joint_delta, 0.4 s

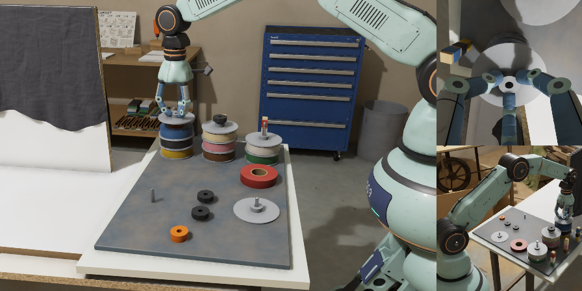R joints 18 47 64 2 64 -91, 599 -193 195, -1 0 -100, 30 95 0, 21, tips 0 -18 146, 16 9 147, -18 10 146. Torso joints 301. Base. Camera 411 840 554, 6 -91 -41, -100 -7 2

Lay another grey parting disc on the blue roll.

R500506505500488500485t500507497i491494496m510494496
